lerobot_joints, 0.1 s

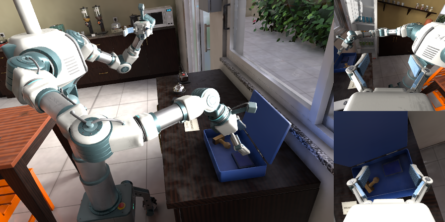R joints 62 48 -63 79 -127 59 51, 680 -352 111, 60 0 -80, -27 -94 -20, 96. L joints 38 37 -8 115 -47 82 -33, 353 131 412, -29 -96 -7, -96 28 9, 96. Torso joints 468. Camera 425 -899 582, 2 87 -50, 99 -9 -12
{"right_j1.pos": 62.2, "right_j2.pos": 47.7, "right_j3.pos": -63.0, "right_j4.pos": 78.9, "right_j5.pos": -127.2, "right_j6.pos": 58.8, "right_j7.pos": 50.7, "right_grip.pos": 100, "left_j1.pos": 38.5, "left_j2.pos": 37.0, "left_j3.pos": -7.5, "left_j4.pos": 115.4, "left_j5.pos": -46.5, "left_j6.pos": 82.5, "left_j7.pos": -33.1, "left_grip.pos": 100, "t1.pos": 467.6}

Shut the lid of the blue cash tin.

{"right_j1.pos": 63.1, "right_j2.pos": 47.5, "right_j3.pos": -60.5, "right_j4.pos": 78.5, "right_j5.pos": -126.6, "right_j6.pos": 61.3, "right_j7.pos": 58.1, "right_grip.pos": 100, "left_j1.pos": 38.5, "left_j2.pos": 37.0, "left_j3.pos": -7.5, "left_j4.pos": 115.4, "left_j5.pos": -46.5, "left_j6.pos": 82.5, "left_j7.pos": -33.1, "left_grip.pos": 100, "t1.pos": 467.6}
